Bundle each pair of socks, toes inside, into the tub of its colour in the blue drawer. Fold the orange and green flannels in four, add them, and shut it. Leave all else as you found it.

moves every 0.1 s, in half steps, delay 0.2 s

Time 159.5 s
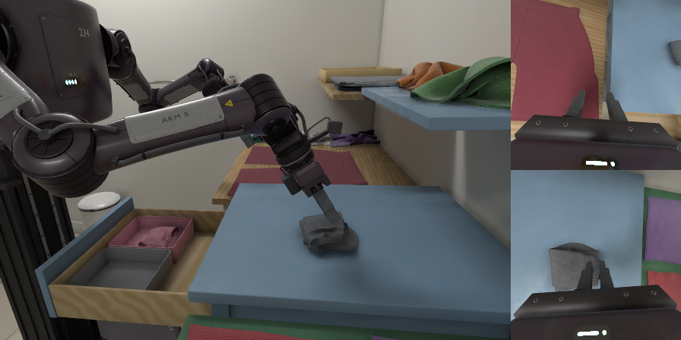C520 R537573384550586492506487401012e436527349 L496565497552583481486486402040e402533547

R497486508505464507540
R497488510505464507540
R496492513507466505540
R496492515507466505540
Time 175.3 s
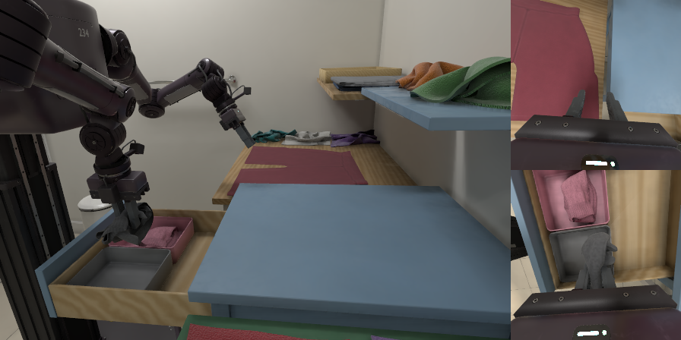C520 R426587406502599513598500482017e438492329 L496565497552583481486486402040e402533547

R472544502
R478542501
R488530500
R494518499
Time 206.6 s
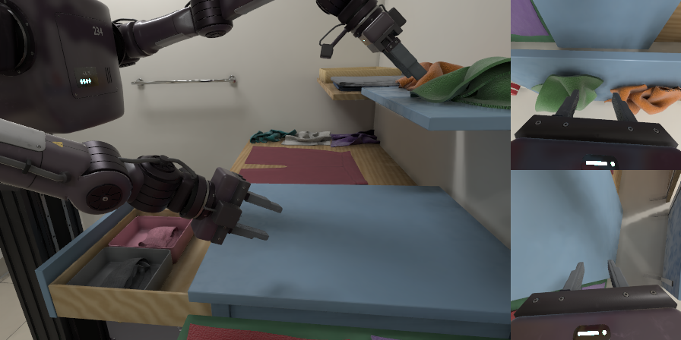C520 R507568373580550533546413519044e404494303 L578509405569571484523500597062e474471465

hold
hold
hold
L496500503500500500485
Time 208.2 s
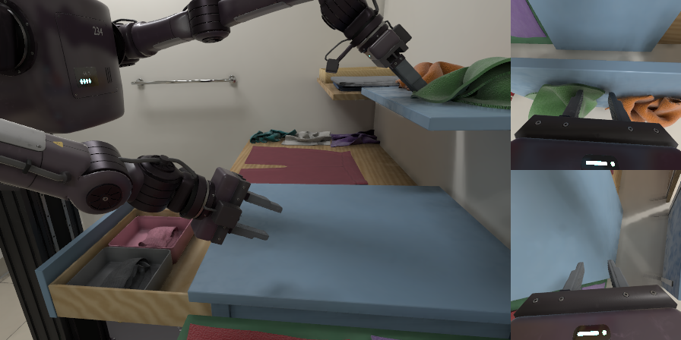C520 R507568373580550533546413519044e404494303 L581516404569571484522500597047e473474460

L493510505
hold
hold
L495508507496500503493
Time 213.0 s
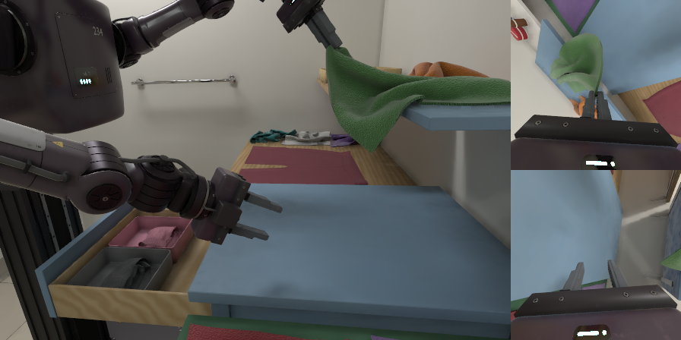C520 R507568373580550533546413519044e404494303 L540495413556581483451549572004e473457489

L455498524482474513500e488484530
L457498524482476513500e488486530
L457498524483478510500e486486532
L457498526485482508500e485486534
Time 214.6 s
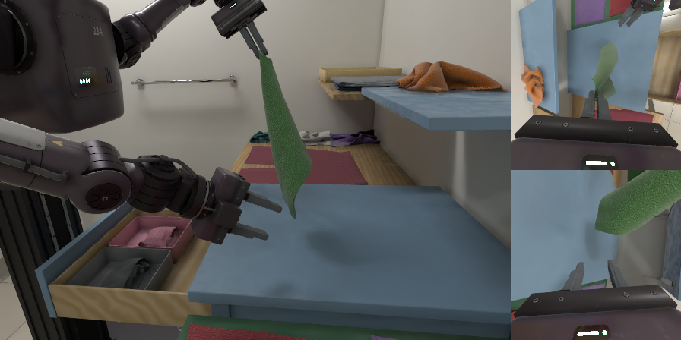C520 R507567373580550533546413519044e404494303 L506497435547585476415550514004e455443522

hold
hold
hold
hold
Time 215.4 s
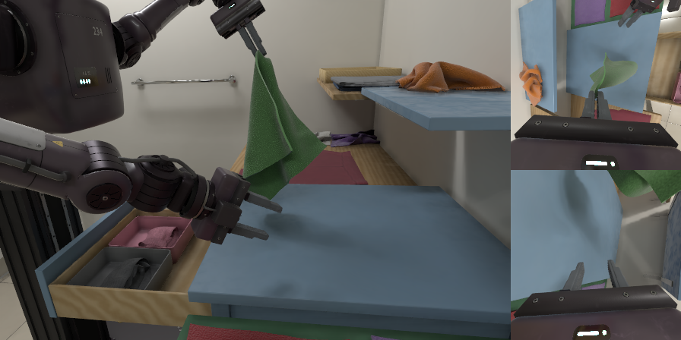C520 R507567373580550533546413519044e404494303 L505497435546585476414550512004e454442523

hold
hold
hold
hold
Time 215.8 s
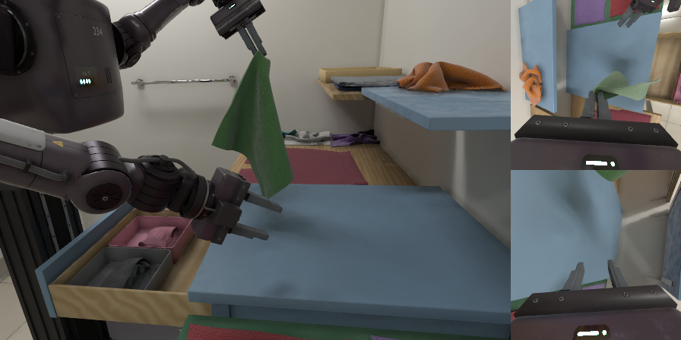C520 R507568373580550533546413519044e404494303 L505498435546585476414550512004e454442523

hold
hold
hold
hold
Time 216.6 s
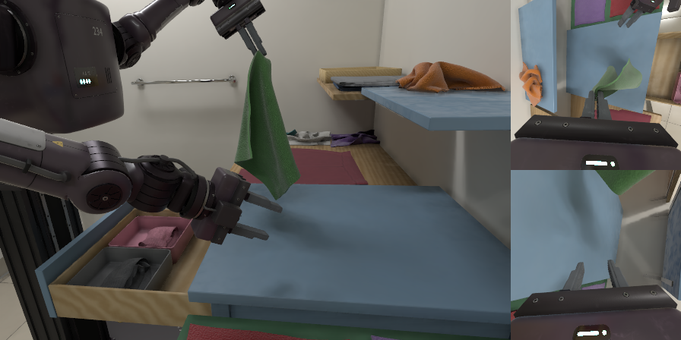C520 R507568373580550533546413519044e404494303 L505498435546585476414550512004e454442523

hold
hold
hold
hold
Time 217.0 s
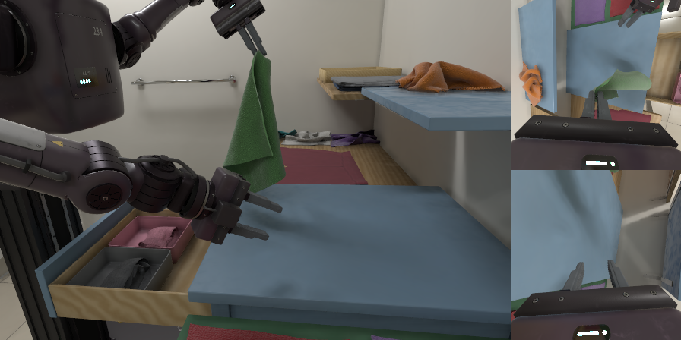C520 R507568373580550533546413519044e404494303 L505498435546585476414550512004e454442523

hold
hold
hold
hold
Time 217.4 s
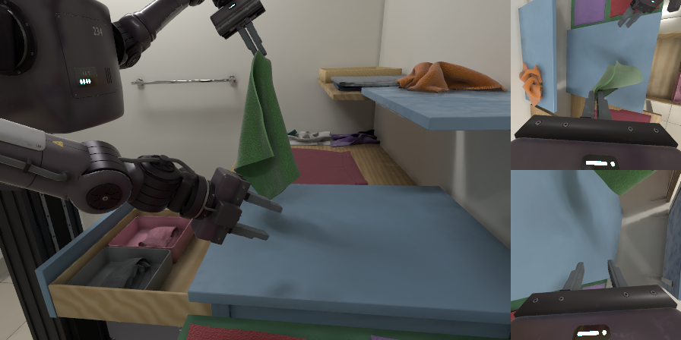C520 R507568373580550533546413519044e404494303 L505498435546585476414550512004e454442523

hold
hold
hold
hold
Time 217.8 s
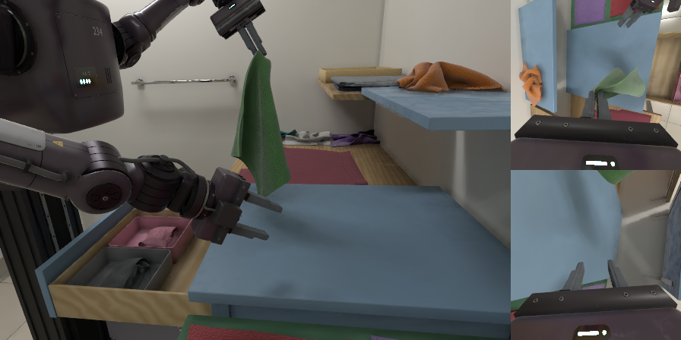C520 R507568373580550533546413519044e404494303 L505498435546585476414550512004e454442523

hold
hold
hold
hold
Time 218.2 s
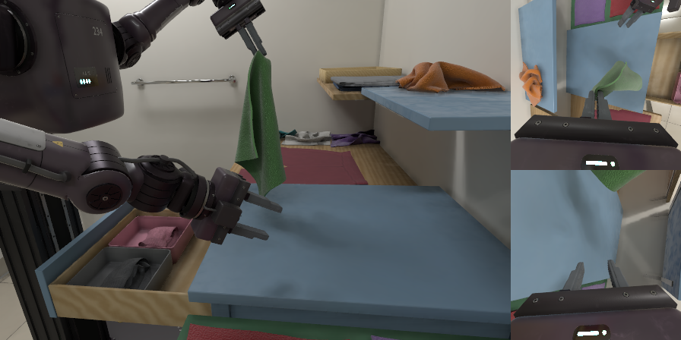C520 R507568373580550533546413519044e404494303 L505498435546585476414550512004e454442523

hold
hold
hold
hold
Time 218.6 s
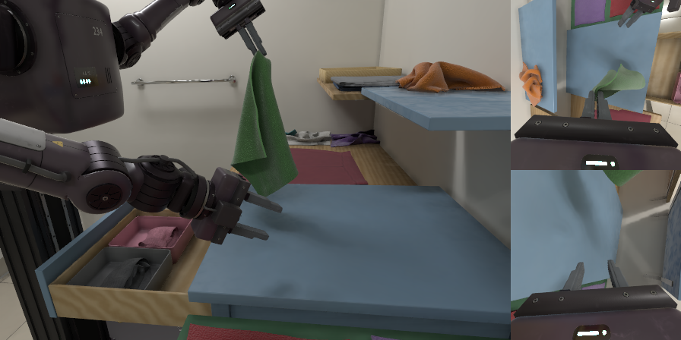C520 R507568373580550533546413519044e404494303 L505498435546585476414550512004e454442523

hold
hold
hold
hold
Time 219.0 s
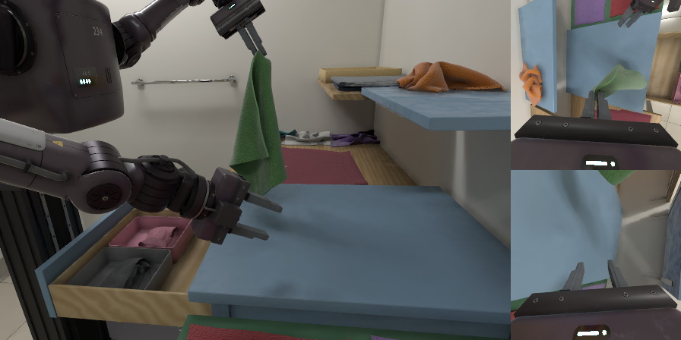C520 R507568373580550533546413519044e404494303 L505498435546585476414550512004e454442523

hold
hold
hold
hold
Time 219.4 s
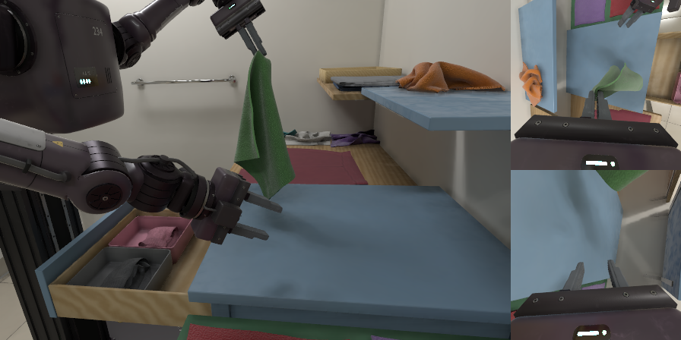C520 R507568373580550533546413519044e404494303 L505498435546585476414550512004e454442523

hold
hold
hold
hold
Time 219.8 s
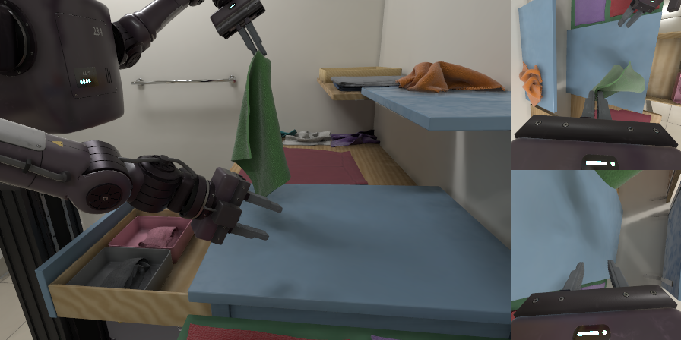C520 R507568373580550533546413519044e404494303 L505498435546585476414550512004e454442523

hold
hold
hold
hold
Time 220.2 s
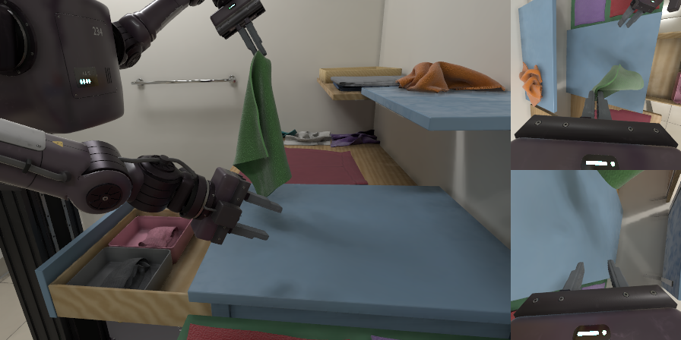C520 R507568373580550533546413519044e404494303 L505498435546585476414550512004e454442523

hold
hold
hold
hold
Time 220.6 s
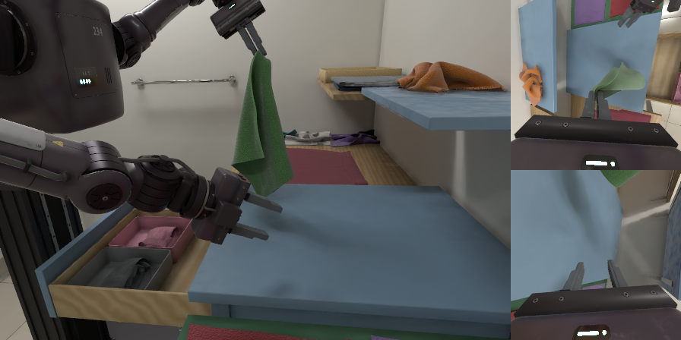C520 R507568373580550533546413519044e404494303 L505498435546585476414550512004e454442523

hold
hold
hold
hold
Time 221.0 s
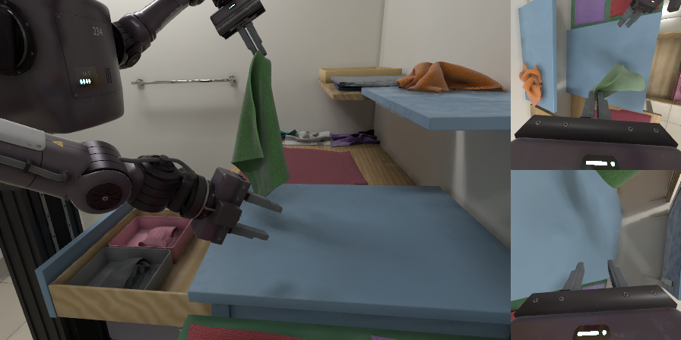C520 R507568373580550533546413519044e404494303 L505498435546585476414550512004e454442523

hold
hold
hold
hold
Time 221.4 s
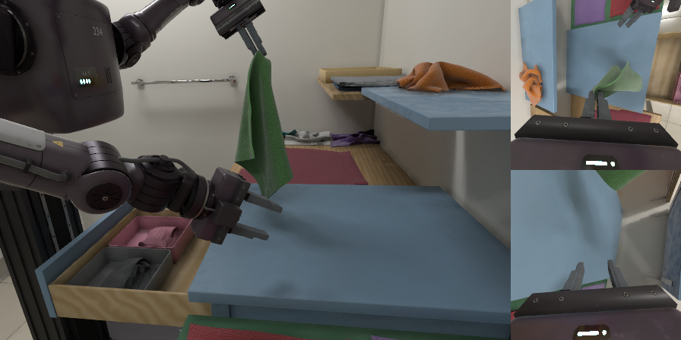C520 R507568373580550533546413519044e404494303 L505498435546585476414550512004e454442523

hold
hold
hold
hold
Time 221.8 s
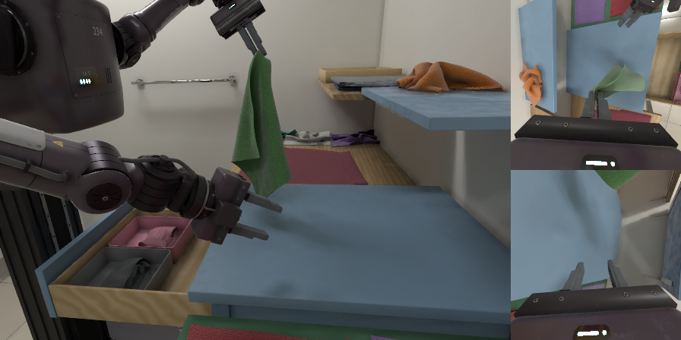C520 R507568373580550533546413519044e404494303 L505498435546585476414550512004e454442523

hold
hold
hold
hold
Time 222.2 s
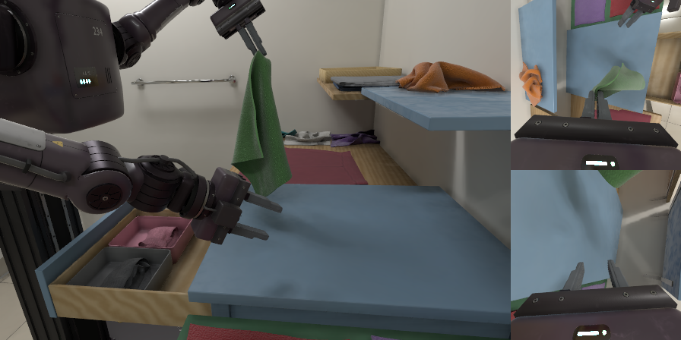C520 R507568373580550533546413519044e404494303 L505498435546585476414550512004e454442523

hold
hold
hold
hold
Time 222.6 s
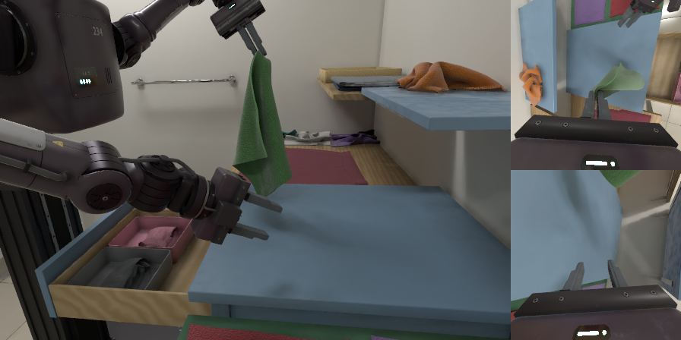C520 R507568373580550533546413519044e404494303 L505498435546585476414550512004e454442523

hold
hold
hold
hold
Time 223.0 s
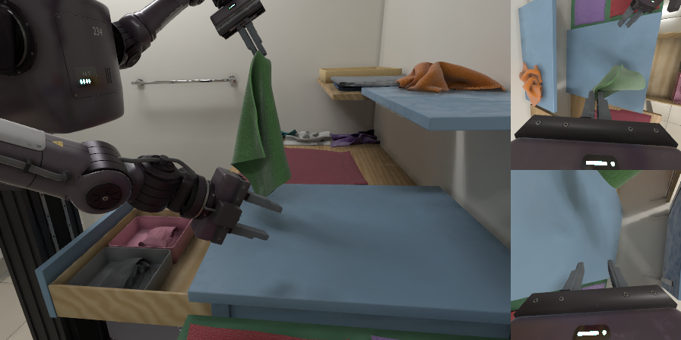C520 R507568373580550533546413519044e404494303 L505498435546585476414550512004e454442523

hold
hold
hold
hold
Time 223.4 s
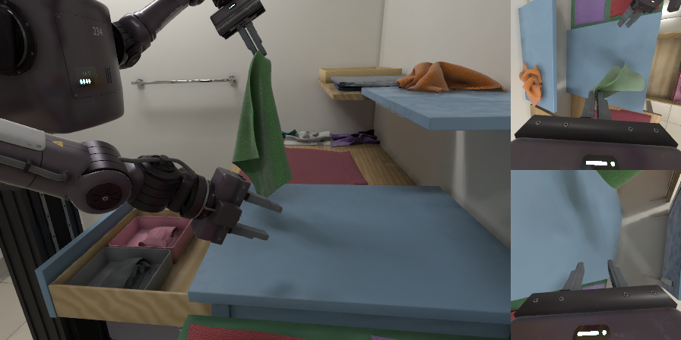C520 R507568373580550533546413519044e404494303 L505498435546585476414550512004e454442523

hold
hold
hold
hold
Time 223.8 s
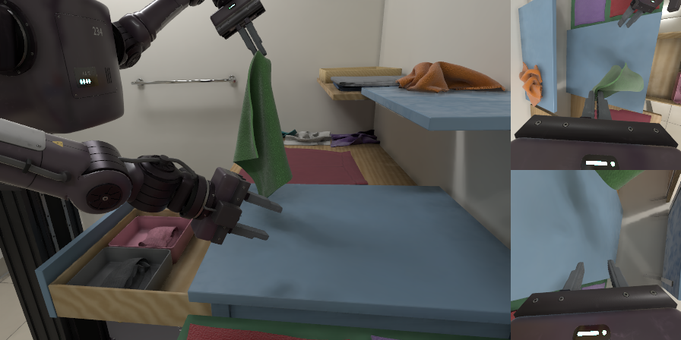C520 R507568373580550533546413519044e404494303 L505498435546585476414550512004e454442523

hold
hold
hold
hold
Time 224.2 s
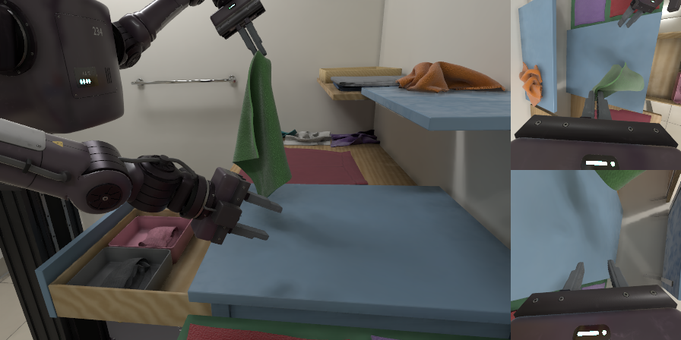C520 R507568373580550533546413519044e404494303 L505498435546585476414550512004e454442523

hold
hold
hold
hold
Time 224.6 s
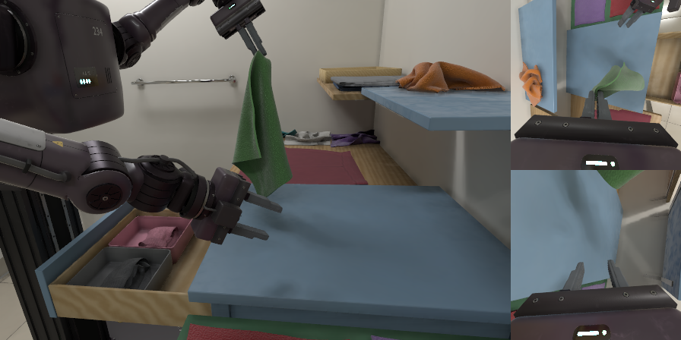C520 R507568373580550533546413519044e404494303 L505498435546585476414550512004e454442523

hold
hold
hold
hold
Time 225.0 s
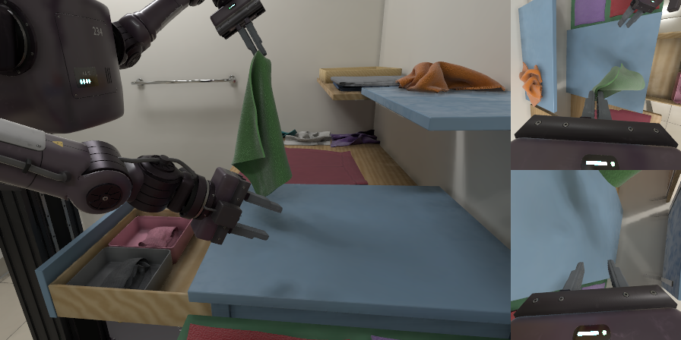C520 R507568373580550533546413519044e404494303 L505498435546585476414550512004e454442523

R498496502503498504516
R501492506507498507500
R503486510514496514500
R504482512519492520500
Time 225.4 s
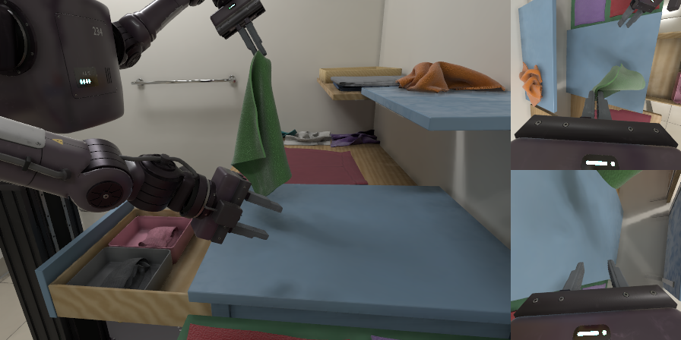C520 R507567373579551534548414518044e404494303 L505498435546585476414550512004e454442523

R506480513519492522500
R504482516519492524500
R502480516522492525500
R500480516522492525500
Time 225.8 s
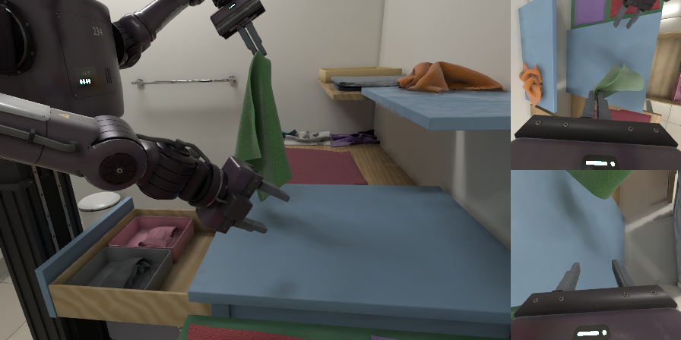C520 R508564376569556546559420509060e405492303 L505498435546585476414550512004e454442523

R498482518522492525500
R499482520521492523500
R497486521521492523500
R497486521521492523500
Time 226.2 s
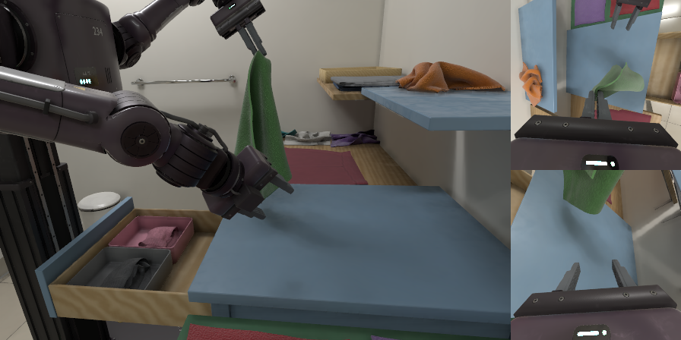C520 R509560379555559559574432500060e408490303 L505498435546585476414550512004e454442523

R495488519521492523500
R493490519521492523500
R493490519522492525500e530496512
R491490521522492525500
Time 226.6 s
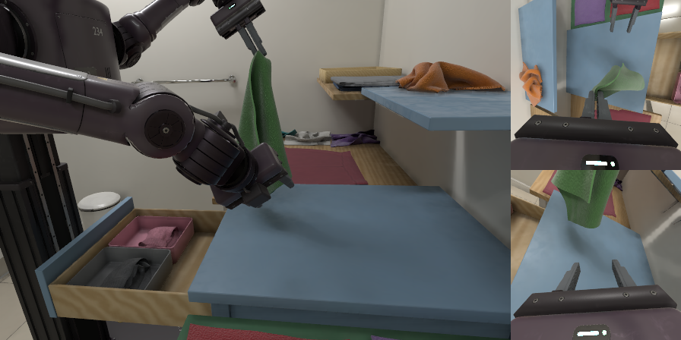C520 R508557383540557572585447495060e413490305 L505498435546585476414550512004e454442523

R491490523521492523500
R491492525523492523500
R492490527523492523500
R490490528521492523500
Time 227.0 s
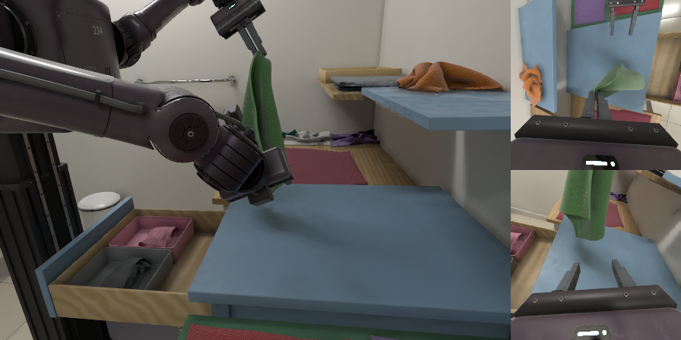C520 R506556387525550583594465493060e418490307 L505498435546585476414550512004e454442523

R490490528521492523500
R490490528521492523500
R490492528521492523500
R492492527519492522500
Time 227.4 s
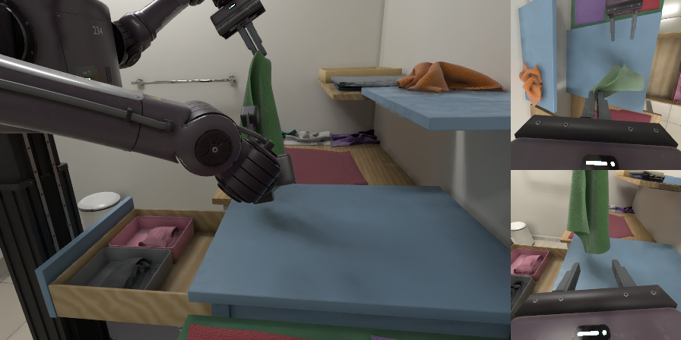C520 R505554393511538592599484494060e423494310 L505498435546585476414550512004e454442523

R493494521514494514500
R494496515509496509500
hold
hold
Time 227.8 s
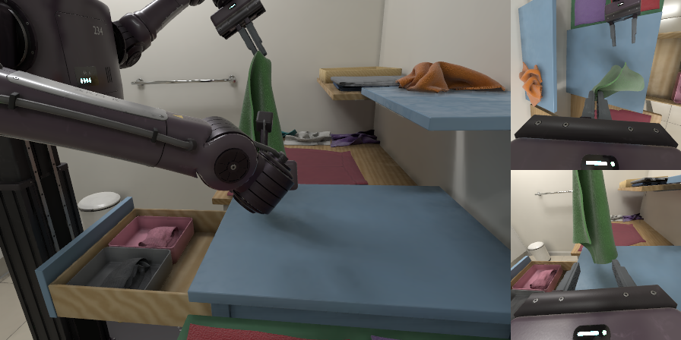C520 R503553398502527596600499498060e428498313 L505498435546585476414550512004e454442523

hold
R498498502500500500500
hold
hold
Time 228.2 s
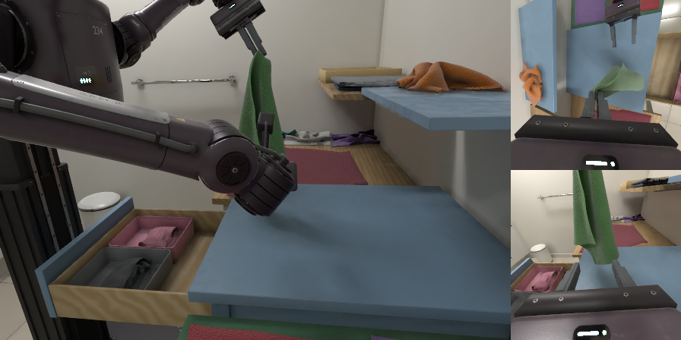C520 R503553398501526597600500499060e428499313 L505497435546585476414550512004e454442523

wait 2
R499494506500498500484
R500490514500496500500
R502486526500492500500
R501482536500488500500
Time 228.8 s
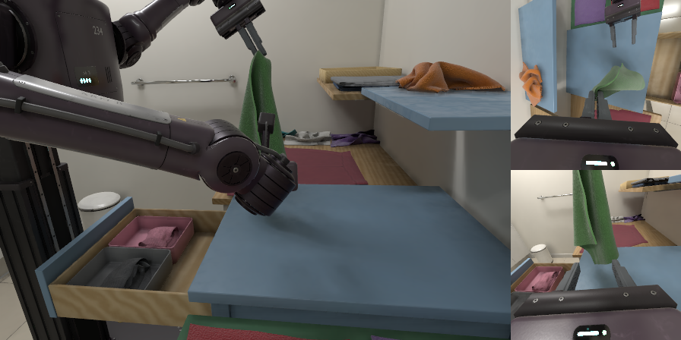C520 R503552399501526597600500499060e429499314 L505498435546585476414550512004e454442523

R501482540500484500500
R499486538500484500500
R495492537500490500500
R493496535500494500500
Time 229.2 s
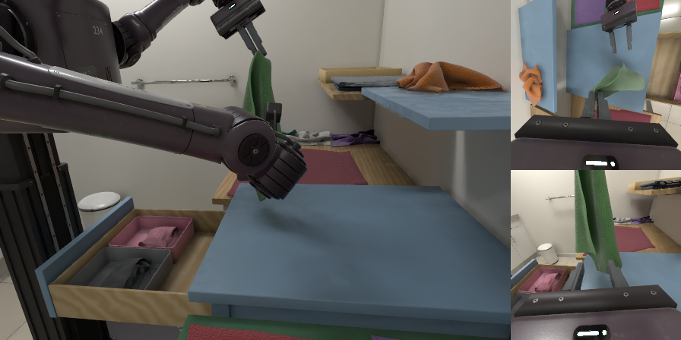C520 R504549406492526596600500508044e435498318 L505498435546585476414550512004e454442523

R492498531
R492498531
R492500531
R492502529
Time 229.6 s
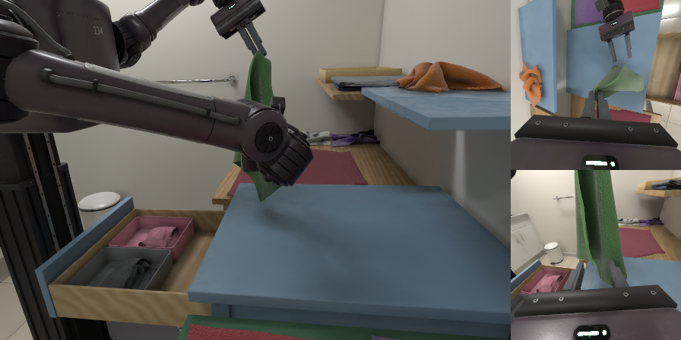C520 R503548413486526596599500514044e439498321 L505498435546585476414550512004e454442523

R494504527
R493504525
R495504519
R495504511
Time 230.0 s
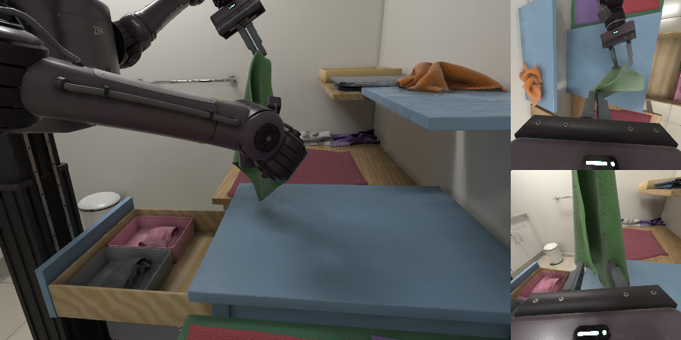C520 R502549420487526596599500514044e440500323 L505498435546585476414550512004e454442523

hold
R498500502
hold
R498498500
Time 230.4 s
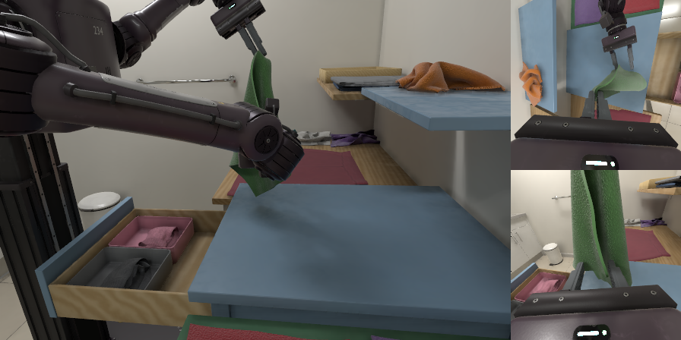C520 R502550422487526596599500514044e441501324 L505498435546585476414550512004e454442523

hold
hold
hold
hold
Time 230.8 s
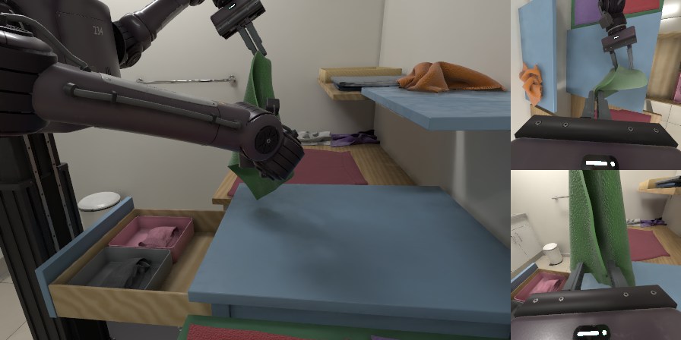C520 R502550422487526596599500514044e441501324 L505498435546585476414550512004e454442523

R498498498
hold
hold
hold
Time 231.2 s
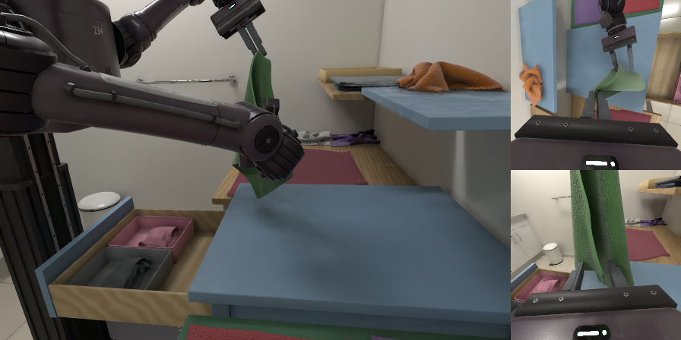C520 R502550422487526596599500514044e441501324 L505498435546585476414550512004e454442523

hold
hold
hold
R499498504500500498492
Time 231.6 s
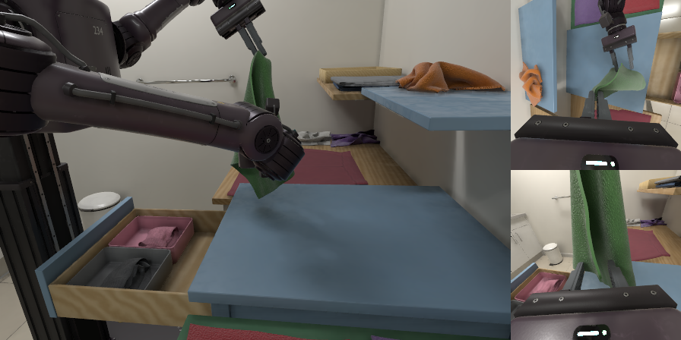C520 R502550422487526596599500514044e440501324 L505498435546585476414550512004e454442523

R501500508
R501500510
R501500508
hold
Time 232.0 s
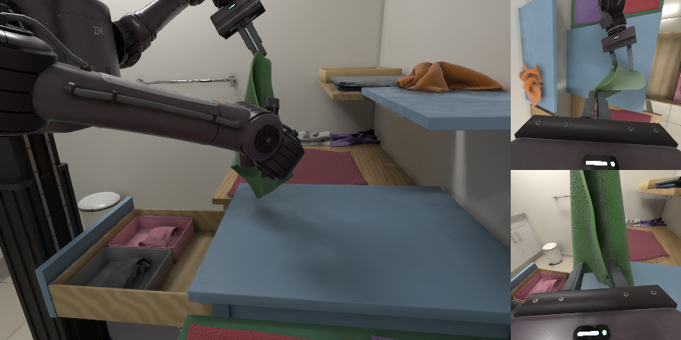C520 R502550423487526596599500514044e441501324 L505498435546585476414550512004e454442523

R498498502500500500492
hold
R498498500500500500492
hold
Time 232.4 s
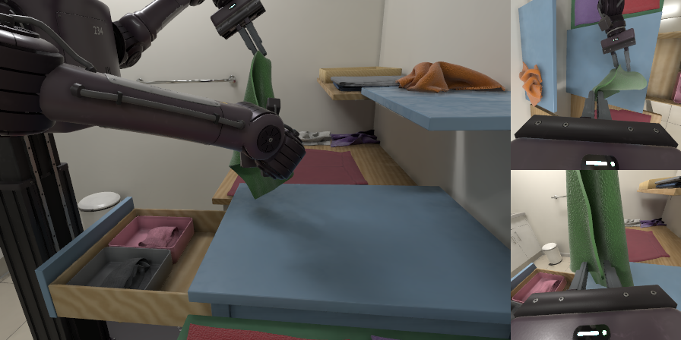C520 R503550424487526596599500514028e441501325 L505498435546585476414550512004e454442523

R498498500500500500492
hold
R498498500500500500495
hold
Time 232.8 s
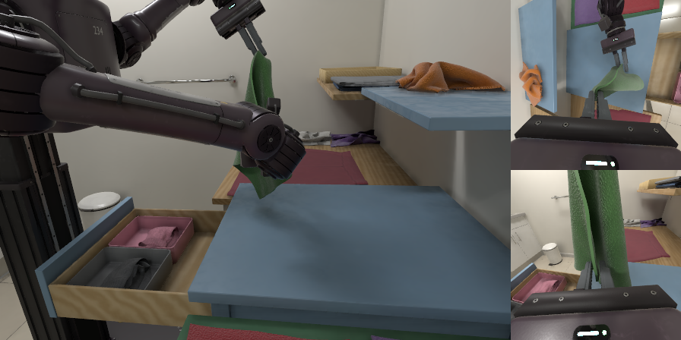C520 R503550424487526596599500514012e442501325 L505498435546585476414550512004e454442523

R498500500500500500497
hold
hold
R496498501
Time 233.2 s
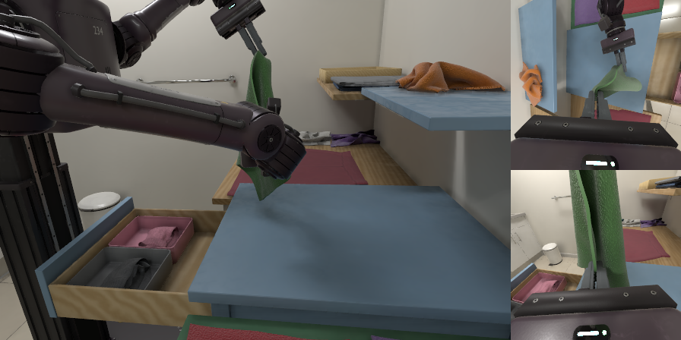C520 R503550424487526596599500514003e442501325 L505498435546585476414550512004e454442523

hold
R498498498498500498500 L496498503
R497496494494502497500 L497500505e496498503
R494494487487506496500e494474487 L497502508e491496505
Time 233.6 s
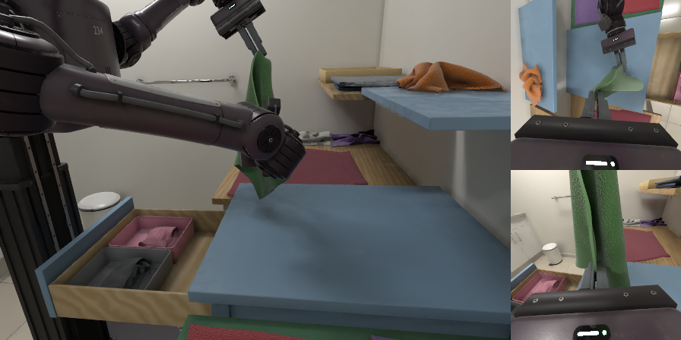C520 R503550424487526596599500514003e441501325 L505498435546585476414550512004e454442523

R491492477481508493500 L496504513498500500500e489500512
R492490469477510491500 L496504517e490504517
R491488467472512490500 L496508519496500501500e494510517
R491486467472514490500 L498510518
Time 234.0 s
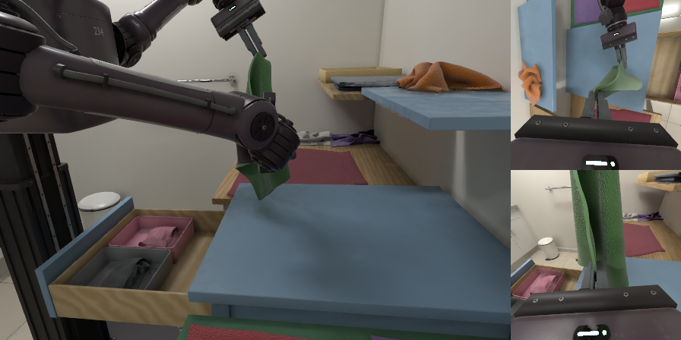C520 R502549421491535593599498510003e439496321 L505498437546585475414550512004e452442525

R493484467472514490500 L498512518
R493484467472512490500 L496514517498500500500
R492482469470512490500 L496514515
R492480471470512490500 L496516515498500500500
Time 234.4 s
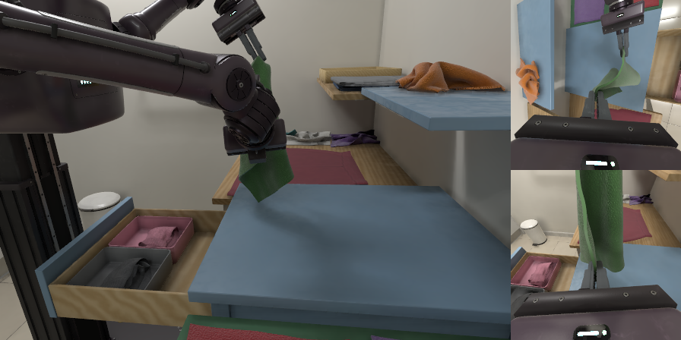C520 R501546413504553584600491501003e433488315 L505501441546585474414550512004e451444529

R492480471472512490500 L496518513
R492478471472514488500 L496518513498500500500
R492476473472514488500 L497518510498502500500
R493476475472512490500 L495520509498502500500
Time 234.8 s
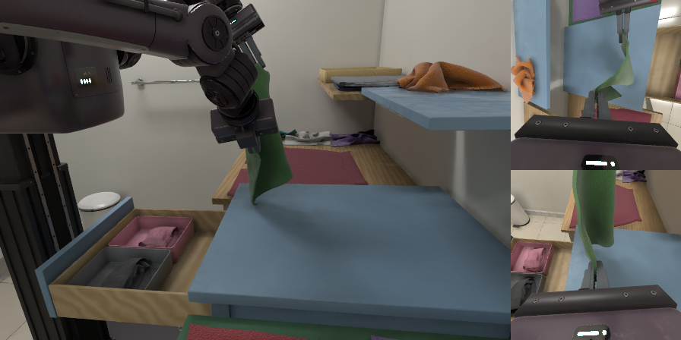C520 R499543406516570570598483495003e428481312 L505505444546585473414550512004e450447533

R493476477472512490500 L495520509496500501500
R493474479470512490500 L497520506
R493472479470512490500e508460511 L497522505498500500500
R493472479472514490500 L494524503
